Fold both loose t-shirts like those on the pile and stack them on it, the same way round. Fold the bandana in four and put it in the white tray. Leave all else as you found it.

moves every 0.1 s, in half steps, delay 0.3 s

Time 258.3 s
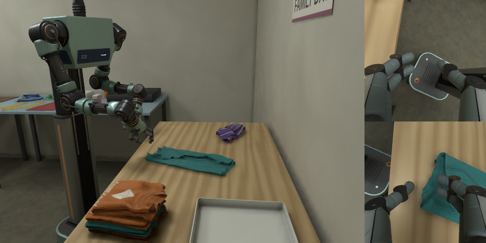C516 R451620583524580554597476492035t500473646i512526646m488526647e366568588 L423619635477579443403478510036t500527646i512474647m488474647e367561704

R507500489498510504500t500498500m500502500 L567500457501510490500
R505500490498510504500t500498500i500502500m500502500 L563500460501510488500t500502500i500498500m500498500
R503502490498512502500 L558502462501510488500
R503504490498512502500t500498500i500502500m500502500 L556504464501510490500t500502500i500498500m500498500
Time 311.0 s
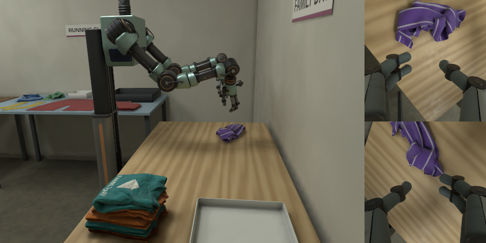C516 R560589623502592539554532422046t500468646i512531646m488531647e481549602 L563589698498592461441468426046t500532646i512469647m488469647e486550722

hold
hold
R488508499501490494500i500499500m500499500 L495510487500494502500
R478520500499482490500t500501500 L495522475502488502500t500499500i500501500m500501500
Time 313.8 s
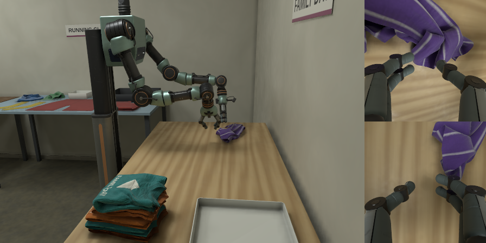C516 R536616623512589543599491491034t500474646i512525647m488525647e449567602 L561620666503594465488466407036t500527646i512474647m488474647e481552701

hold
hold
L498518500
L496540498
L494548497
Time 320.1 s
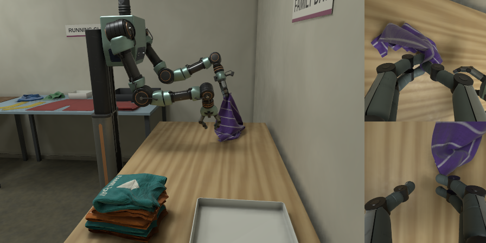C516 R536616623512590543599491490034t500474646i512525647m488525647e450567602 L565583670525590464488466407000t500504641i512493644m488493644e475556699

hold
hold
hold
hold
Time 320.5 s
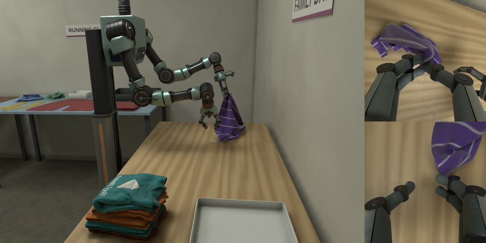C516 R536616623512590543599491490034t500474646i512525647m488525647e450567602 L565584670525590464488466407000t500504641i512493644m488493644e475555699

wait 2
L498494502498498500500
L499482508494488497500
L502466518490478497500
L502460522486474499500
L502458522486472499500
L502460522486472499500
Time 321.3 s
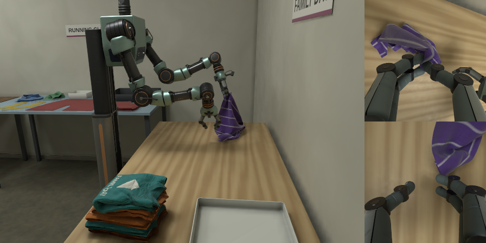C516 R536616623512590543599491490034t500474646i512525647m488525647e450567602 L566582671527589463491464407000t500504641i512493644m488493644e475556699

L504458521486472497500
L504458521486472497500
L502458520486472499500
L502458520486472499500
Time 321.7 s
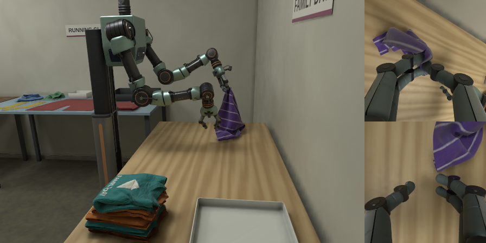C516 R536616623512590543599491490034t500474646i512525647m488525647e450567602 L567574675535585461509455411000t500503641i512493644m488493644e474557702

L502460522486472497500
L504460523486472497500
L504458521486470497500
L504456521486470499500
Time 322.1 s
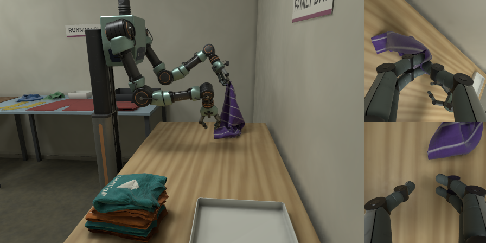C516 R536616623512590543599491490034t500474646i512525647m488525647e450567602 L568566679544581461524448418000t500503641i512493644m488493644e473558705

L502458520486472499500
L504458521486472497500
L504458521486472497500
L502458520486472499500
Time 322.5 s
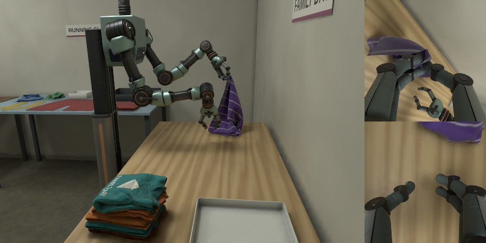C516 R536616623512590543599491490034t500474646i512525647m488525647e450567602 L569558683553576463538439430000t500503641i512493644m488493644e473559707

L502458520486472499500
L502456520486470497500
L502460518486472497500
L501474510
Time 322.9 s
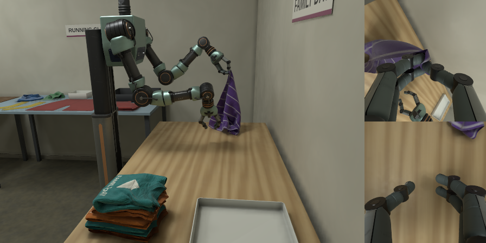C516 R536616623512590543599491490034t500474646i512525647m488525647e450567602 L571549688562571468551432448000t500503641i512493644m488493644e474559708

L500488504498494500500t500486492m500514493
hold
hold
hold
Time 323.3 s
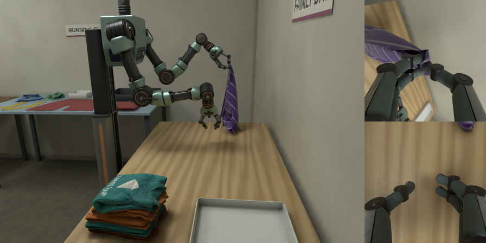C516 R536616623512590543599491490034t500474646i512525647m488525647e450567602 L572541692569568473558427464000t500503641i512493644m488493644e475558708

hold
hold
hold
hold
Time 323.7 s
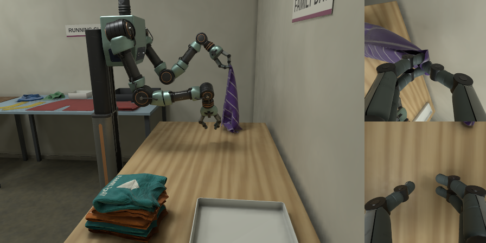C516 R536616623512590543599491490034t500474646i512525647m488525647e450567602 L572541692569568474558427464000t500503641i512493644m488493644e475558708

hold
hold
hold
hold
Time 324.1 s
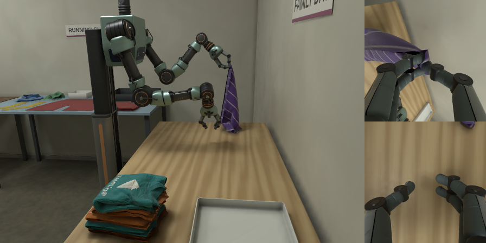C516 R536616623512590543599491490034t500474646i512525647m488525647e450567602 L572541692569568474558427464000t500503641i512493644m488493644e475558708

hold
hold
hold
hold
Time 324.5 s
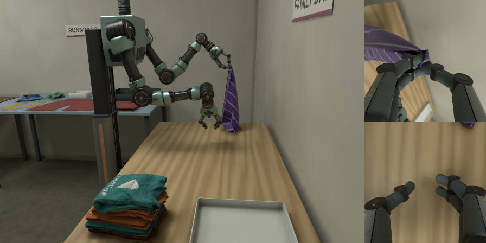C516 R536616623512590543599491490034t500474646i512525647m488525647e450567602 L572541692569568474558427464000t500503641i512493644m488493644e475558708

hold
hold
hold
hold
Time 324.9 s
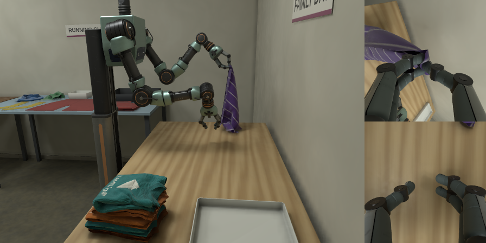C516 R536616623512590543599491490034t500474646i512525647m488525647e450567602 L572541692569568474558427464000t500503641i512493644m488493644e475558708

R505498513508502497500 L497496494498502500500
R511496527515504496500 L496492485496504502500
R514498534519506496500 L494488481496504502500
R514496534519504496500 L494488483496504502500
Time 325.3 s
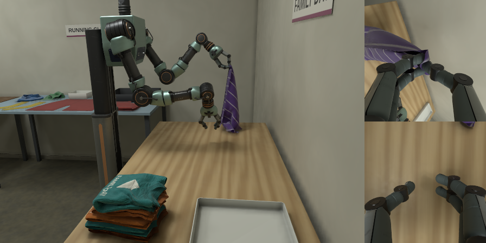C516 R536616623512590543599491490034t500474646i512525647m488525647e450567602 L572541692569568474558427464000t500503641i512493644m488493644e475558708

R513496532519504496500 L494490483496504504500
R512496534519506494500 L496490483498506504500
R512498536519506494500 L496488481498506502500
R512498534519504496500 L494490481496504502500
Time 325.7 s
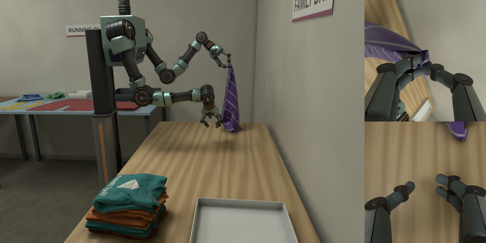C516 R540616629516583553599490486034t500474646i512525647m488525647e450567602 L571540689567568470558427464000t500503641i512493644m488493644e476557706

R515496532519504496500 L494490483496504502500
R514498534519506494500t500499500i500501500m500501500 L494490483496506504500
R514498536521506494500 L494488481
R512498534519504496500 L494488483496504502500
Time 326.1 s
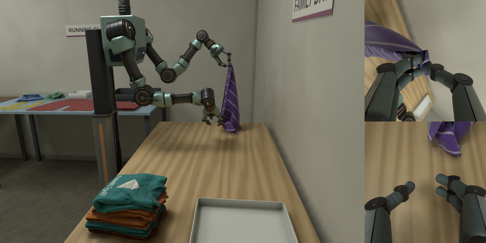C516 R543615637520575563598489481034t500474646i512525647m488525647e451567603 L570538685565568466558427464000t500503641i512493644m488493644e477555704

R512496534519504496500 L494488483496504502500
R512496534519506496500 L496490483496504504500
R514498534519506494500 L496490481496506504500
R513498532517504496500 L494490483
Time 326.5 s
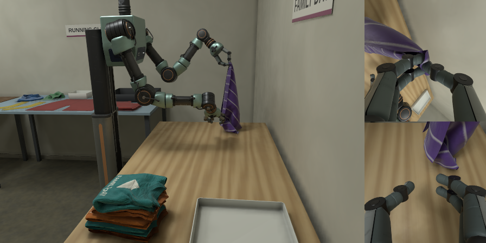C516 R546615644525565572597489476035t500473646i512526647m488526647e452566604 L570536681562569462558427464000t500503641i512493644m488493644e479554702

R508498519510502497500
R501496506 L496496496
hold
hold
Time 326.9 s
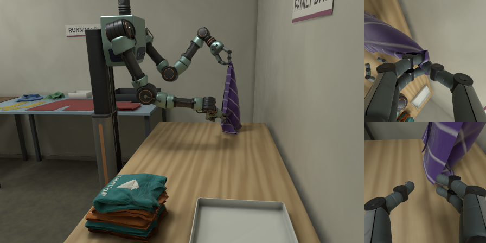C516 R550615651529555578595489472036t500473646i512526647m488526647e454565606 L569535677560569459559427464000t500503641i512493644m488493644e480553701

hold
hold
hold
hold
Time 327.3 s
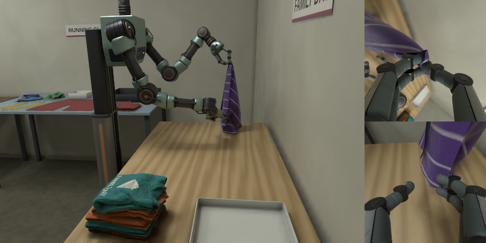C516 R550615652530553579595489471036t500473646i512526647m488526647e455565606 L569534677560569459559427464000t500503641i512493644m488493644e480552700

hold
hold
hold
hold
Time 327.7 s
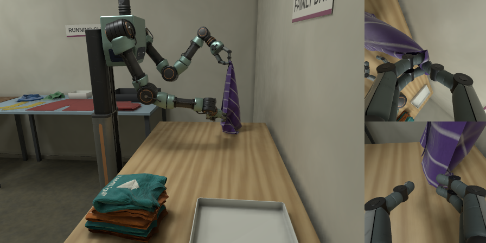C516 R550615652530553579595489471036t500473646i512526647m488526647e455565606 L569534677560569459559427464000t500503641i512493644m488493644e480552700

hold
hold
hold
hold
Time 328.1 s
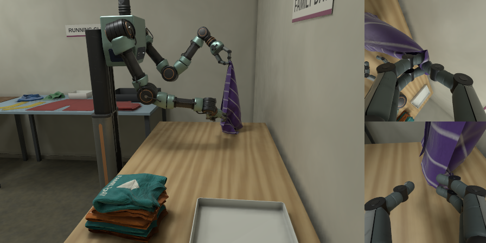C516 R550615652530553579595489471036t500473646i512526647m488526647e455565606 L569534677560569459559427464000t500503641i512493644m488493644e480552700

hold
hold
hold
hold
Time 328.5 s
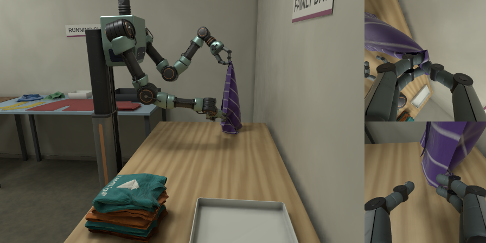C516 R550615652530553579595489471036t500473646i512526647m488526647e455565606 L569534677560569459559427464000t500503641i512493644m488493644e480552700

hold
hold
hold
hold
hold
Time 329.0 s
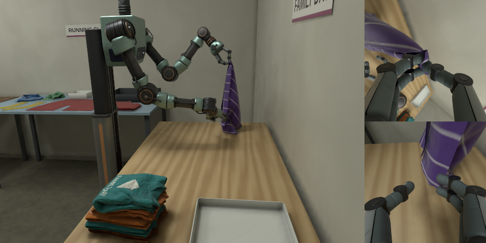C516 R550615652530553579595489471036t500473646i512526647m488526647e455565606 L569534677560569459559427464000t500503641i512493644m488493644e480552700

hold
R513504491498496502500t500499500
R528510485495492506500
R534510482495492508500
R528512487493492507500t500499500i500501500m500501500
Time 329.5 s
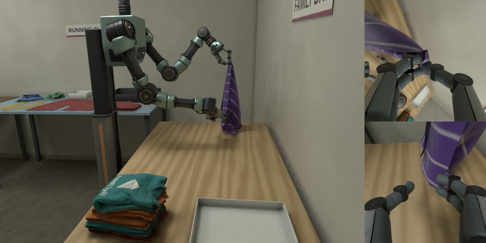C516 R550615652530553579595489471036t500473646i512526647m488526647e455565606 L569534677560569459559427464000t500503641i512493644m488493644e480552700

R519512492493492507500
R512512499493492507500
R507512511496494504500
R503512526t500501500i500499500m500499500
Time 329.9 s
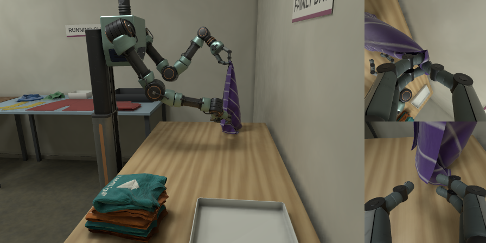C516 R555617649524556579597492476036t500472646i512526647m488526647e466560603 L569534677560569459559427464000t500503641i512493644m488493644e480552700

R503512547
R504512555
R502504540
R498500516
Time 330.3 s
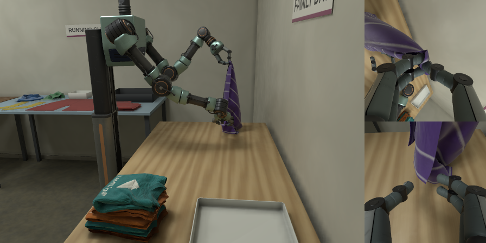C516 R558620651518560578598495481038t500472646i512527647m488527647e474555604 L569534677560569459559427464000t500503641i512493644m488493644e480552700

hold
Rt500501500
Rt500505499i500496499m500496499
R496498500t500503500i500498500m500498500
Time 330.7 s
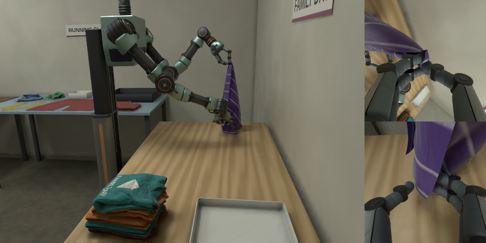C516 R559622659518560578598495481036t500473646i512526647m488526647e477552608 L569534677560569459559427464000t500503641i512493644m488493644e480552700

Rt500506498i500495499m500495499
Rt500502500i500498500m500498500
Rt500504499i500497499m500497499
Rt500510497i500493498m500493498
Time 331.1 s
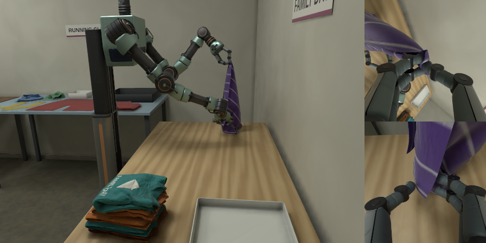C516 R559622658518560578598495481031t500476645i512524646m488524646e477552608 L569534677560569459559427464000t500503641i512493644m488493644e480552700

Rt500501500i500499500m500499500
Rt500506498i500495499m500495499
Rt500497502i500502501m500502501
Rt500506499i500496499m500496499
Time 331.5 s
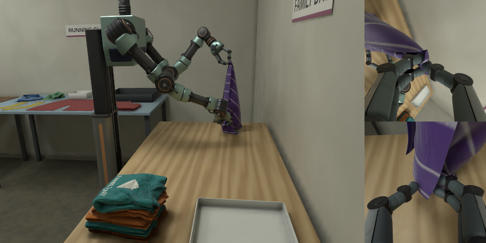C516 R559622658518560578598495481019t500483643i512519645m488519645e477552608 L569534677560569459559427464000t500503641i512493644m488493644e480552700

Rt500497502i500501501m500500501
Rt500502500i500498500m500498500
Rt500498502i500500502m500500502
Rt500504499i500498500m500498500
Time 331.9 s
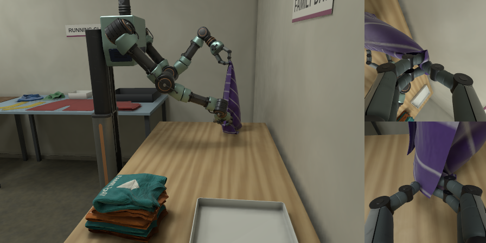C516 R559622658518560578598495481016t500485644i512517645m488517645e477552608 L569534677560569459559427464000t500503641i512493644m488493644e480552700

Rt500512495i500491497m500491497
Rt500500501i500499500m500499500
Rt500503499i500496499m500497499
Rt500508497i500492498m500493498
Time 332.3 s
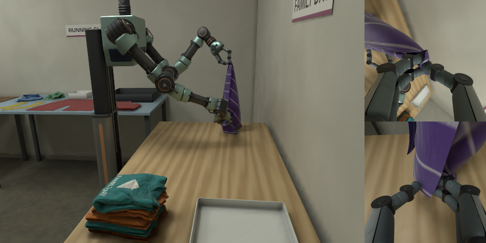C516 R559622658518560578598495481014t500485645i512517646m488516646e477552608 L569534677560569459559427464000t500503641i512493644m488493644e480552700

Rt500517492i500486495m500486495
Rt500516492i500486495m500486495
Rt500513493i500488495m500488495
Rt500513493m500488495
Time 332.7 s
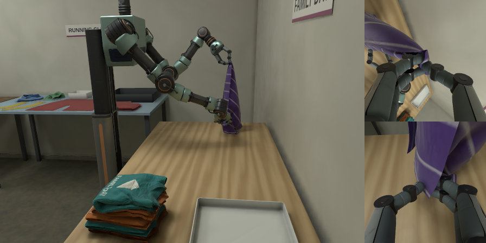C516 R559622658518560578598495481004t500490643i512512645m488512645e477552608 L569534677560569459559427464000t500503641i512493644m488493644e480552700

Rt500514493i500488495m500487495
hold
Rt500515492m500487494
Ri500487494m500486494
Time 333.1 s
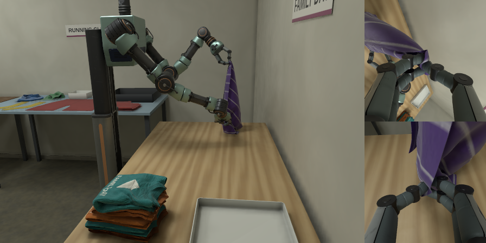C516 R559622658518560578598495481000t500496641i512506644m488507644e477552608 L569534677560569459559427464000t500503641i512493644m488493644e480552700

hold
hold
Rt500516491m500486493
Ri500486494
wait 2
R494490485496502498500m500485493 L494496503
R491484473494504495500 L491496507
R488480462493504493500i500486493 L491496509500498498500
R488474461493504493500 L489496509
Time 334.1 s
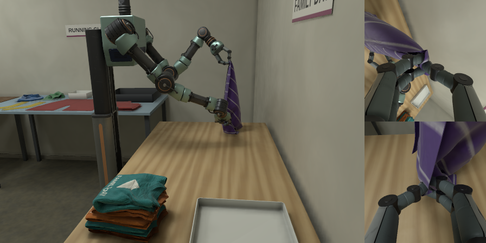C516 R559622658518560578598495481000t500497642i512506644m488506645e477552608 L569534677560569459559427464000t500503641i512493644m488493644e480552700

R489472457493506493500 L489496509500498498500
R489468455491506491500 L489496511500496498500
R487464452489506491500 L491496511
R487460452491506489500 L489494511502496498500
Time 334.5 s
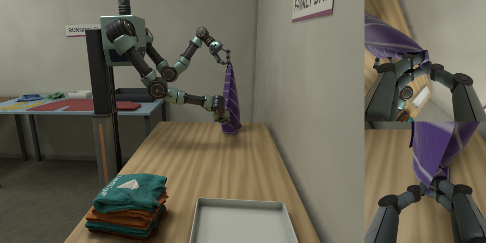C516 R558619652523563574597490479000t500497642i512506644m488506645e468558606 L568534678560568459558427464000t500503641i512493644m488493644e479553701

R487456450489506489500 L487496513502496498500
R487452450489508489500 L487496513500496496500
R487446450489508489500 L486494515
R487444450489508489500 L486494517502496498500
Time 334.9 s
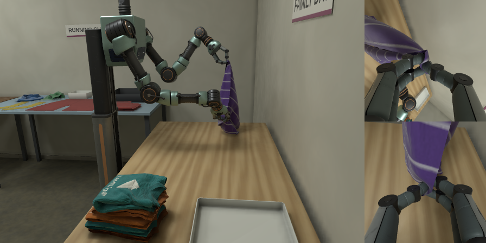C516 R556611640531566568595481475000t500497642i512506644m488506645e459564603 L566533681562568461558427465000t500503641i512493644m488493644e478554702

R487438452487508489500 L486496517502496498500
R487436454487508489500 L486496515502496498500
R489434457487508489500 L484494514500496496500
R488432459487508487500 L484494514500496496500
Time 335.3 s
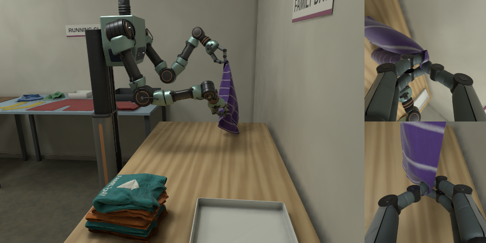C516 R554600629541569560591471471000t500497642i512505644m488506645e451567599 L563533684565567464558426466000t500503641i512493644m488493644e477556703

R488428462487508487500 L486496517500496498500
R490426465487508489500 L486496517502496498500
R491424469487508489500t500517490 L486494517502496498500
R491424473487508489500 L486494515500496496500
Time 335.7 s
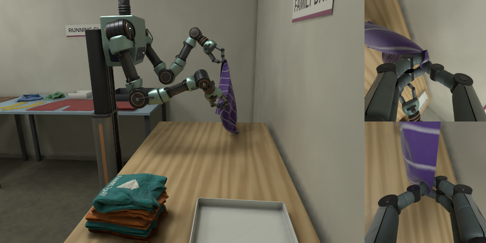C516 R552586620550570551586460469000t500497642i512505644m488506645e446568595 L561532687567566466557425468000t500503641i512493644m488493644e475557704

R491422475487508489500 L486496515500496496500
R490420479487508489500 L486496515502496498500
R492420481487508487500 L486496517502496498500
R494422485487508489500 L486494517500496498500
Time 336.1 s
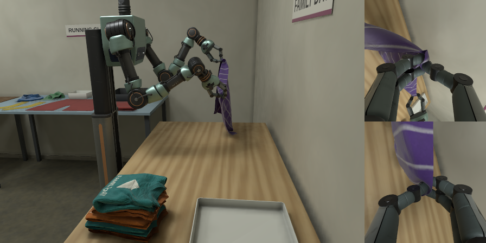C516 R550571613559570541581450469000t500497642i512505644m488505645e445568591 L559531690569565468557424469000t500503641i512493644m488493644e473559707

R493426489489506489500 L486496515500496498500
R493428491489506489500 L489496513500496498500
R493432493489506491500 L489496511502496498500
R494432497491506491500 L489496511
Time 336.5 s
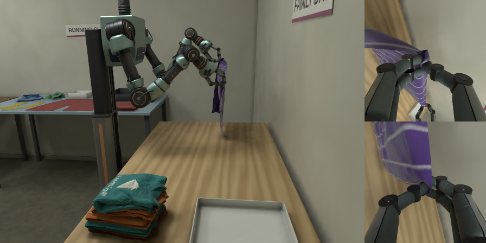C516 R549554609567568531574441469000t500497642i512505644m488505645e449567591 L556531694571564471557423470000t500503641i512493644m488493644e472560709

R494436499491506491500 L489496511500498498500
R496442502491506493500 L491496511500498498500
R496446504493504493500 L491496511500498498500
R496454504495504493500 L491496509500498498500
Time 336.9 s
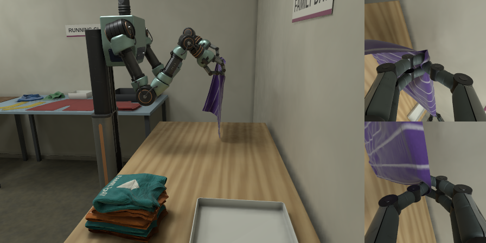C516 R548542608572565524570434471000t500497642i512505644m488505645e455565594 L555530695572564473556423470000t500503641i512493644m488493644e470561710

R496472502i500486493
hold
hold
hold
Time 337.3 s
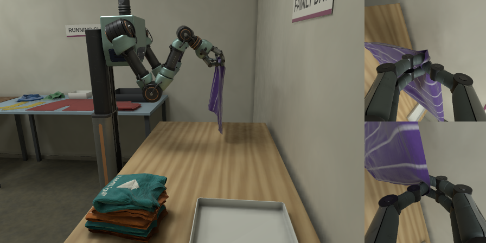C516 R548530608576562518565429472000t500497642i512505644m488505645e462562602 L553530698574562474556422471000t500503641i512493644m488493644e469562713

R498498500
hold
hold
R498498500
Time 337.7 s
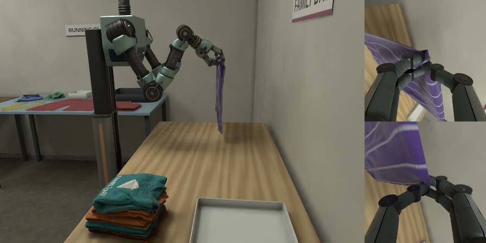C516 R548530608576562518565429472000t500497642i512505644m488505645e463562603 L553530698574563474556422471000t500503641i512493644m488493644e469562713

hold
hold
hold
hold
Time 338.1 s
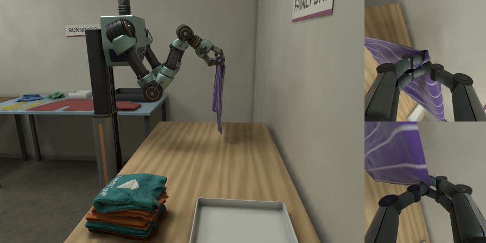C516 R548530608576562518565429472000t500497642i512505644m488505645e463562603 L553530698574563474556422471000t500503641i512493644m488493644e469562713

hold
hold
hold
hold
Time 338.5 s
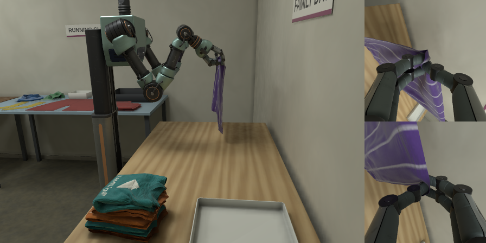C516 R548530608576562518565429472000t500497642i512505644m488505645e463562603 L553530698574563474556422471000t500503641i512493644m488493644e469562713

hold
hold
hold
hold
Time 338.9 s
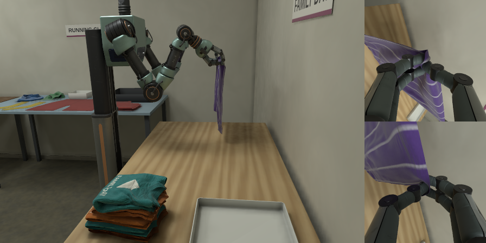C516 R548530608576562518565429472000t500497642i512505644m488505645e463562603 L553530698574563474556422471000t500503641i512493644m488493644e469562713

hold
hold
hold
hold
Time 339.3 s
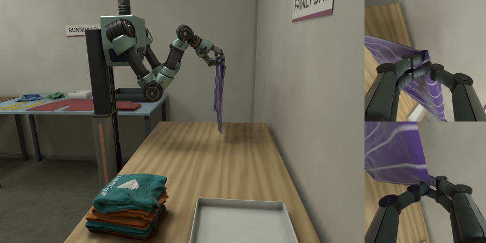C516 R548530608576562518565429472000t500497642i512505644m488505645e463562603 L553530698574563474556422471000t500503641i512493644m488493644e469562713

hold
hold
hold
hold
